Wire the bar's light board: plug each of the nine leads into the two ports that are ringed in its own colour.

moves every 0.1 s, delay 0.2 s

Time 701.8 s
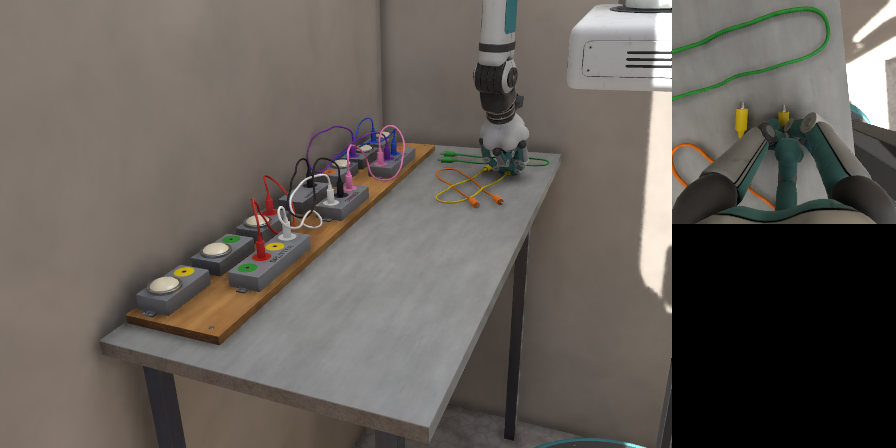C522 R594614599524591534507534406021t500522614i495504631m508507645r515483586l490494645e584456565

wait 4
R501498500
R501494500500501500500
R501486497500504500500
R500479493501508500500
R499477489501510500500
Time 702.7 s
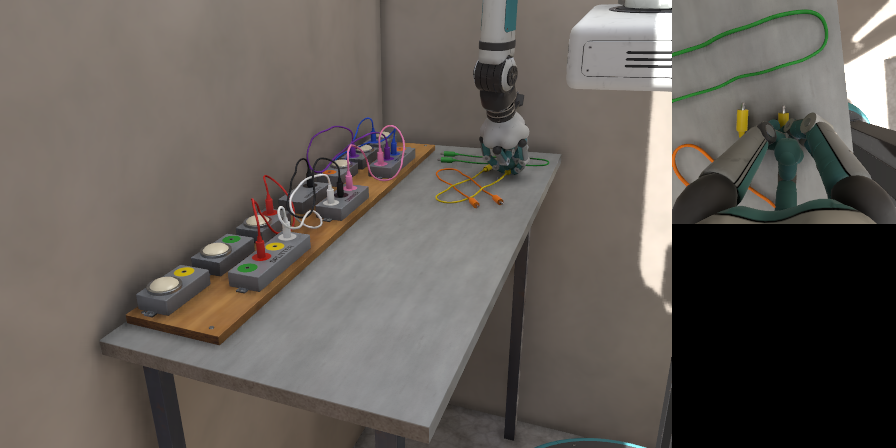C522 R594612599525591534506533406021t500521613i495504631m507509646r515483585l489495646e584455565

R499479487500511500500
R500479486500513500500
R499479485500514500500
R499480482500516500500
R499482479500517500500
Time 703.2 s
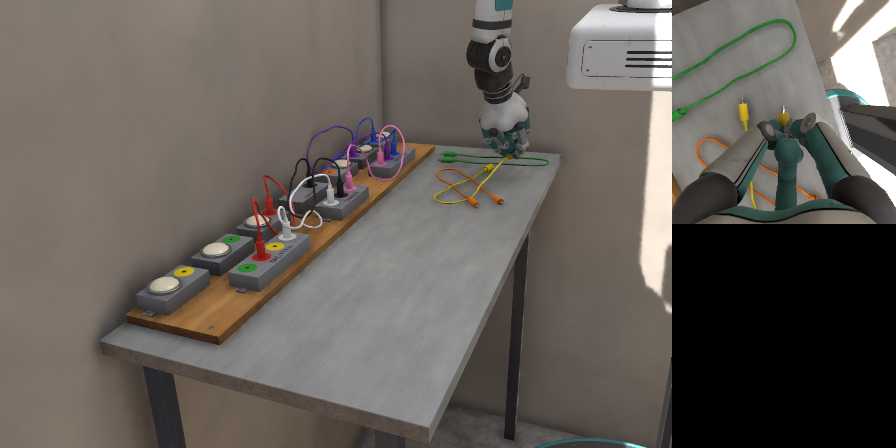C522 R593601593531590529486534407021t500521614i495504630m507509646r515483585l489495646e584446558

R499484476499519500500
R498486474499520500500
R497488471500521500500
R497491468500523500500
R496493466500524500500
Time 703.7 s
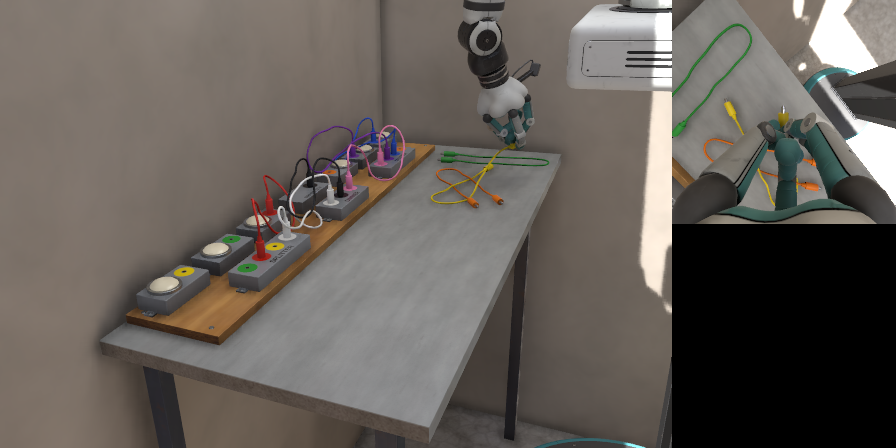C522 R592593581539591517456534417021t500521613i495504631m507509646r515483585l489495646e582437550

R495495464499525500500
R493497463499526500500
R492499462499527500500
R490500461500527500500
R488500461500528500500
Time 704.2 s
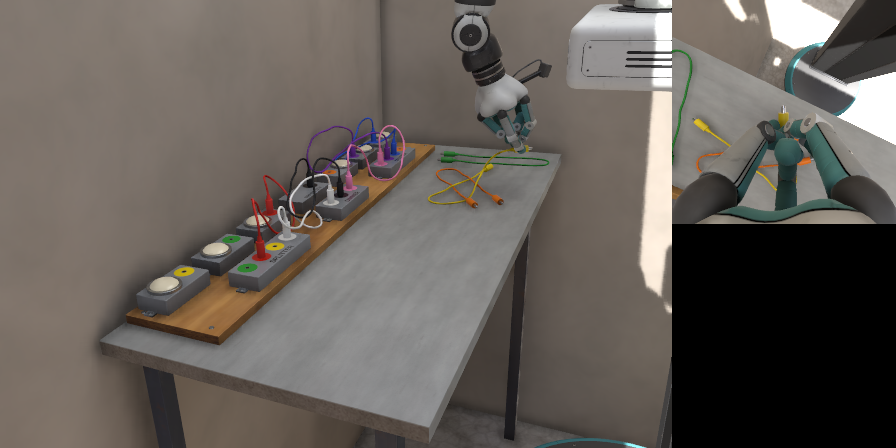C522 R589590562543591498424534444021t500521614i495504630m507509646r515483585l489495646e578434544

R486501461499528500500
R485501462499528500500
R483500463499528501500
R481500464500528501500
R479500466500527501500
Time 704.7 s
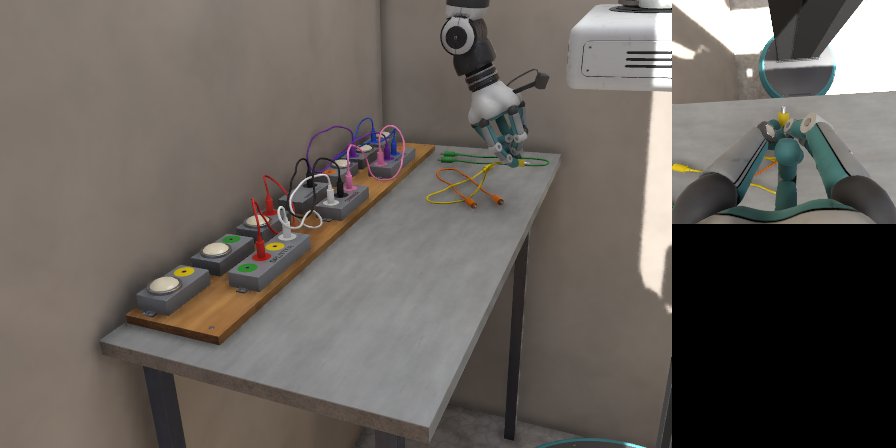C522 R581590540537590478407535488021t500521613i495504631m507509646r515483585l489495646e573434539

R478500468499527500500
R476501470499526501500
R476502471500526501500
R476504472500525501500
R477505474499523501500
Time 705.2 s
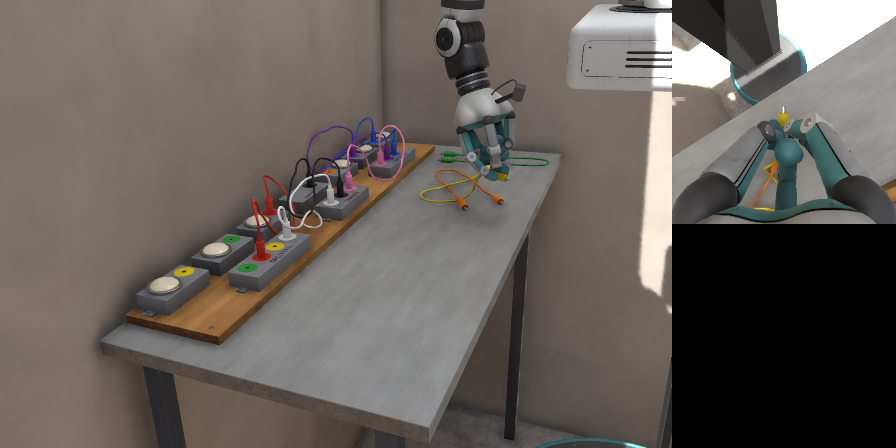C522 R568591523522591464412535533021t500521614i495504630m507509646r515483585l489495646e569434534

R477507476499522501500
R477508477500521500500
R478510479500520500500
R479512480500519501500
R480514482500517501500
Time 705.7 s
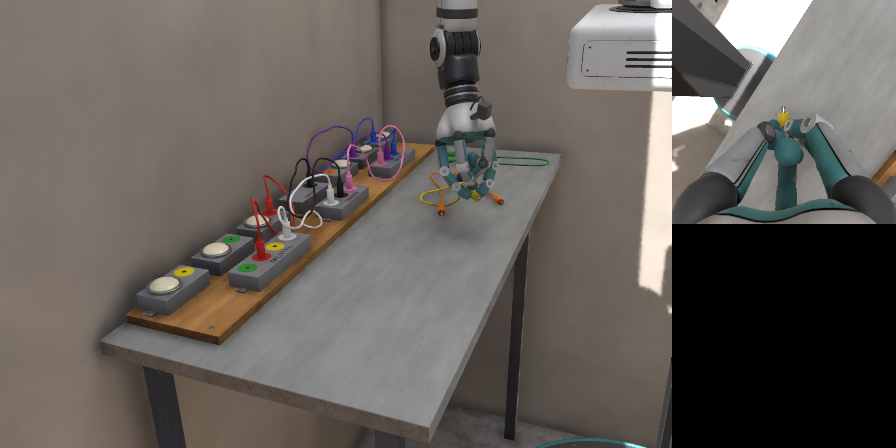C522 R554594509506591458433535566021t500521613i495504631m507509646r515483585l489495646e562436529

R482515483500516501500
R484516485500514501500
R485516487500513501500
R486516488500512501500
R488515489500511501500
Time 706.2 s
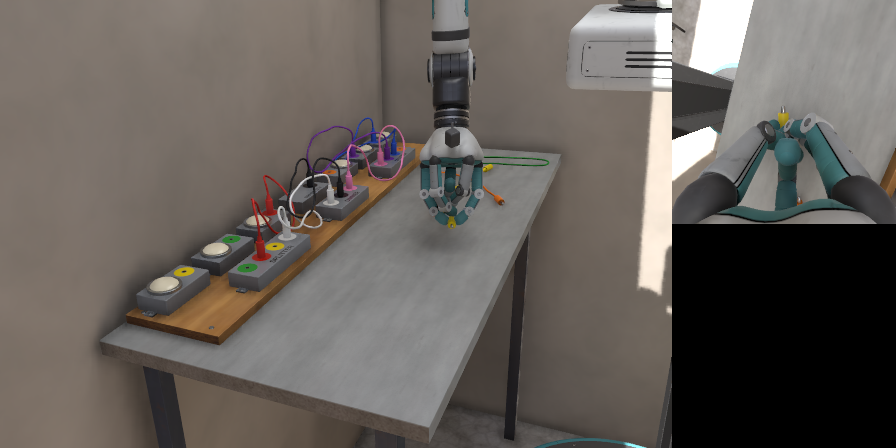C522 R543602500494591458455535582021t500521614i495504630m507509646r515483585l489496646e553443524

R489514490500509501500
R491513492499508500500
R495511495499505500500
R499509499
R501506501
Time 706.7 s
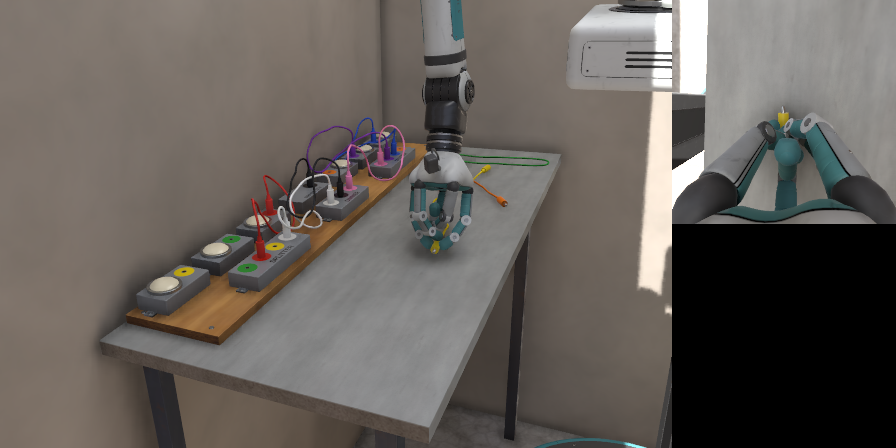C522 R537610494487591460470535589021t500521613i495504631m507509646r515483585l489496646e546451520

R501503501
R502501500
hold
hold
hold
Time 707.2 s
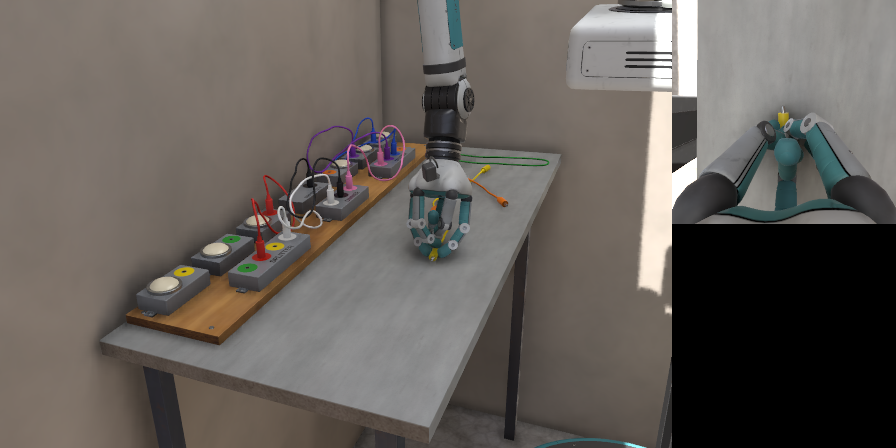C522 R537613494486590460470535589021t500521614i495504630m507509646r515483585l489496646e544454520

hold
hold
R501499501
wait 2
R502499501
hold
Ri492500492m503504500l496499500
Rt500502498i490501488m505507500l492497500
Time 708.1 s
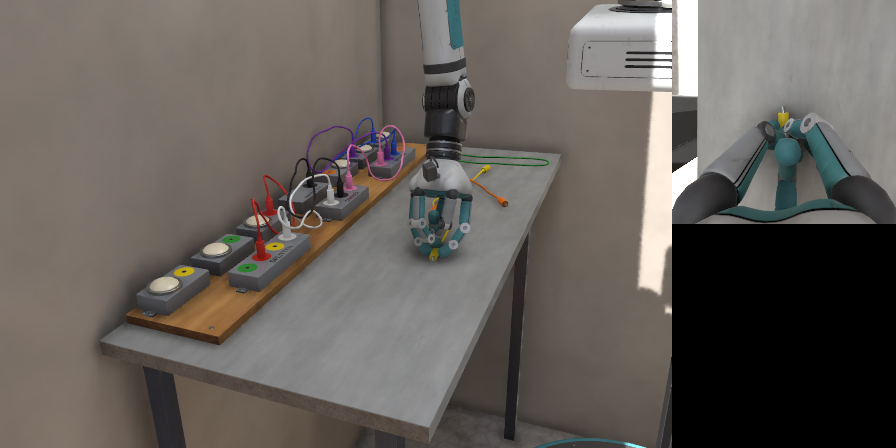C522 R537613494486590460470535589021t500521614i495504630m507509646r515483585l489496646e544454520

Rt500502498m505507500
Rt500503498l494498500
Rm499500501l500501501
Rm498498501l503502501
Rt500502497m497497501
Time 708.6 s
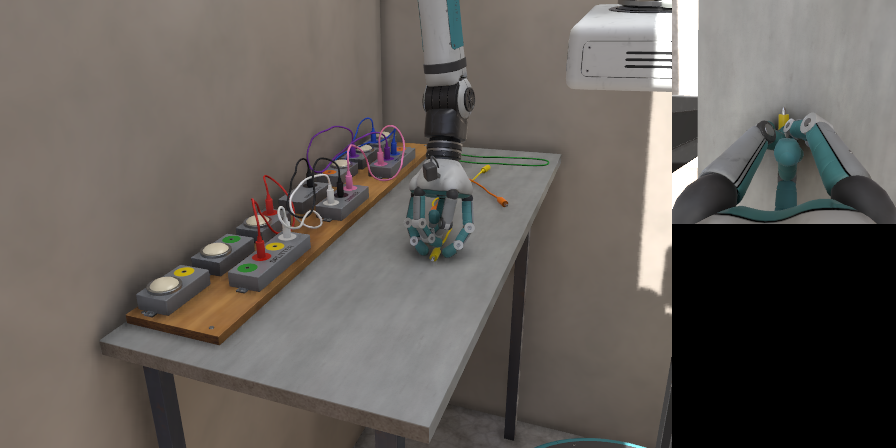C522 R537613494486590460470535589027t500522614i495504630m512516646r515483585l481493645e544454520

hold
Rt500502497m499499500
hold
hold
R500485502500499502500
R499469504500497504500t500502498
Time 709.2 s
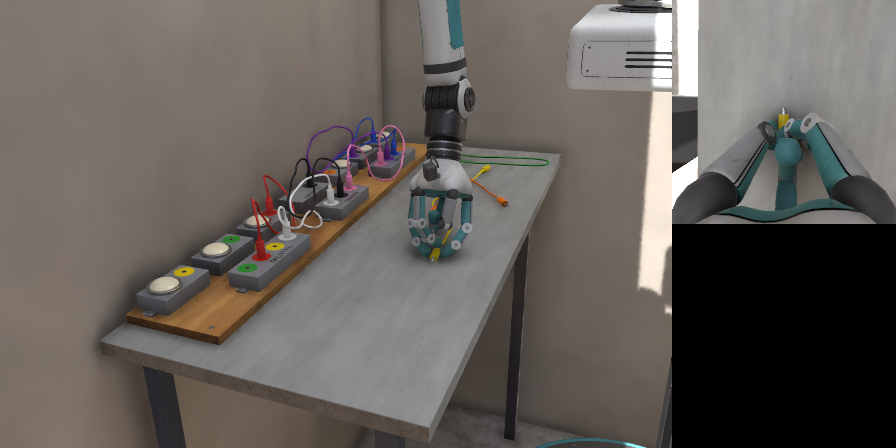C522 R537613494486590460470535589024t500522614i495504630m510513647r515483585l484495646e544454520

R498454506498493506500
R497448508496487507500t500502498
R496448509497482506500t500502498
R496452509499478505500
R495455508503475504500
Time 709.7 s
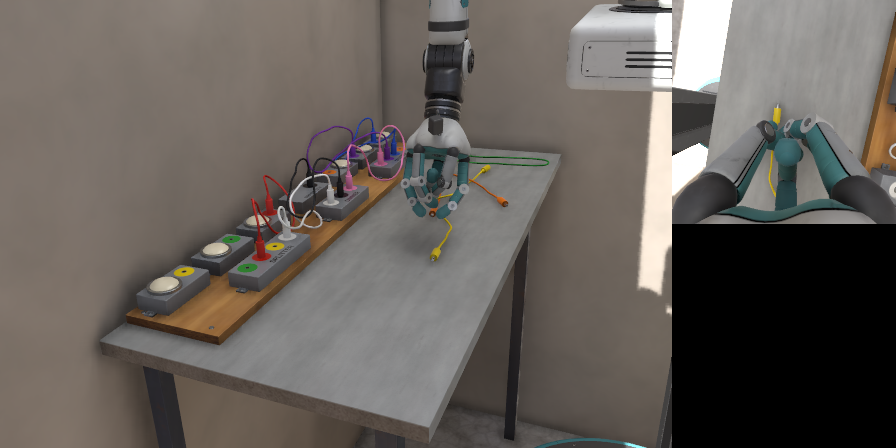C522 R535593497484588455455534583024t500521615i494504630m510513647r515483585l484495646e555439520

R495456508506473503500t500502497
R496458507509471502500
R496460507512470501500
R495461507515471501500
R496462507516472501500
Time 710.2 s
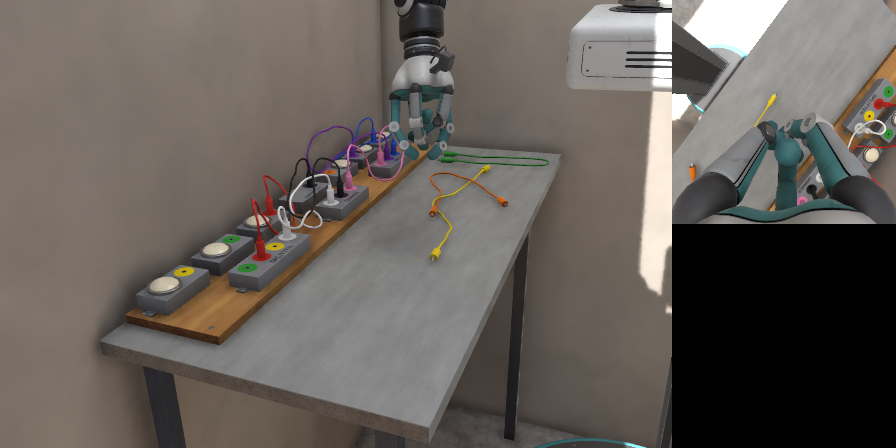C522 R533570501499592460420523555024t500521613i495504630m510513647r515483585l484495646e572421512

R497465506516475501500t500502498
R497469506514480502500
R498474505511486503500t500502499
R500479505507492503500
R501487503i490501488
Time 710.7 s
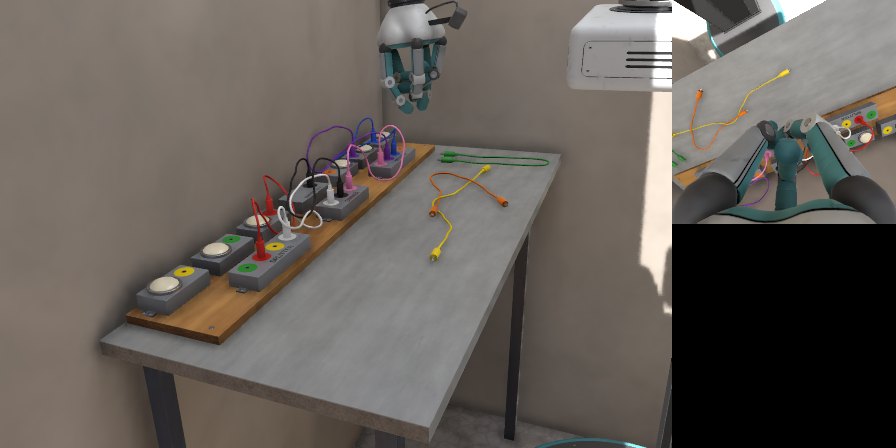C522 R530552505508599488403510520024t500521614i494504630m510513647r515483585l484495646e587412500

R501495501501499501500
Rt500502497i489501488
R501500500500500500500t500502497
hold
hold
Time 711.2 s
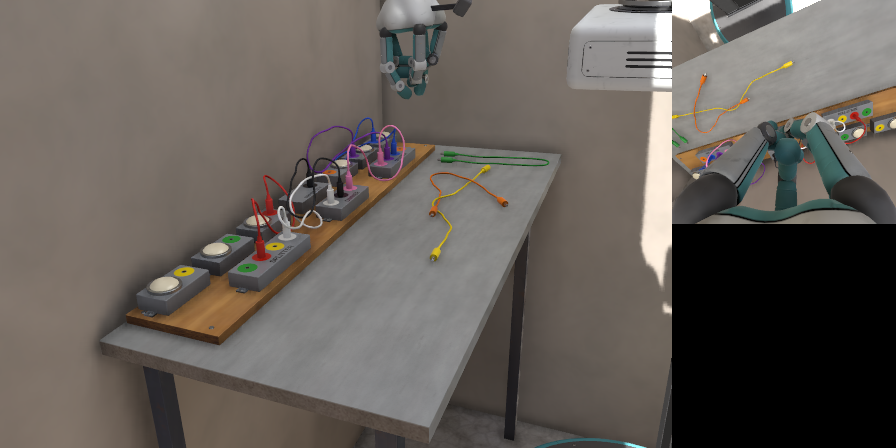C522 R530548506506600494401507515024t500522613i495504630m510513647r515483585l484495646e594410498

hold
Rt500502498
hold
Rt500502499
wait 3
Rt500502497i490501489
hold
Rt500502497
hold
hold
R505509512498506498500t500502498
R509520525496513496500i490501489
R512530537492521495500t500502498
R513536543490527495500t500502498i490501489
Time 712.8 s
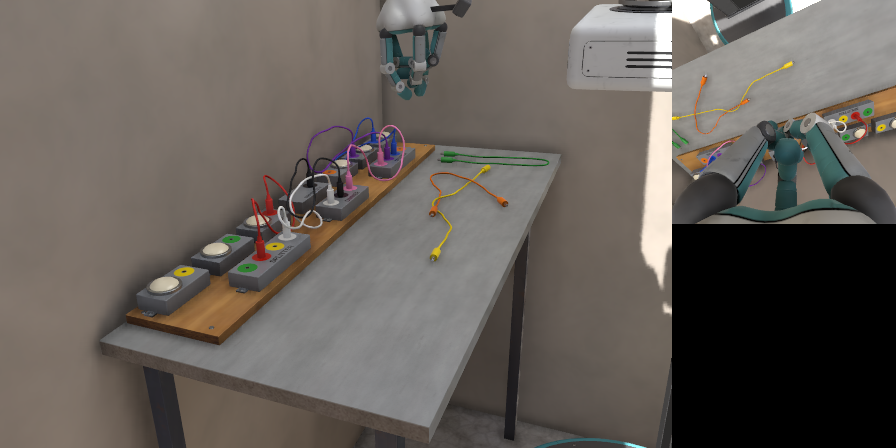C522 R531549507507599492402508518024t500521614i494504630m510513647r515483585l484495646e592410498

R516540546490530496500
R516541546491530497500
R517542545492530498500t500502497
R517542544493529499500
R517542543494527500500t500502497
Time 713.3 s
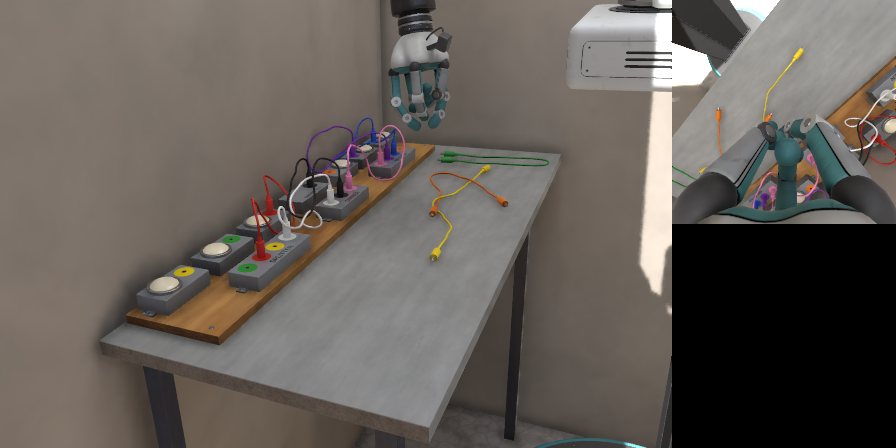C522 R537568528507596472422523558024t500521614i495504631m510513647r515483585l484495646e577420519

R516543541494525501500
R513541536496521501500
R511536529498515500500t500502498
R508529519499509499500
R505523511499505499500t500502498
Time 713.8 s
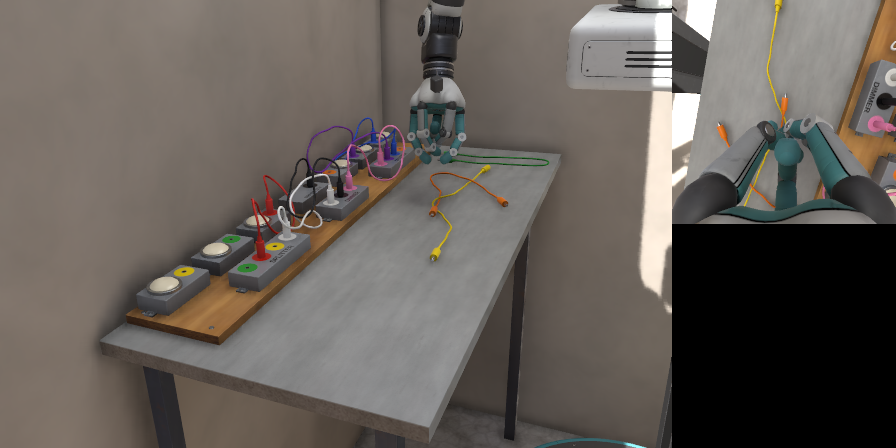C522 R545591550491591460457533584024t500521614i494504630m510513647r515483585l484495646e575439546

R502513505t500502499
hold
hold
Rt500502497
Ri490501489
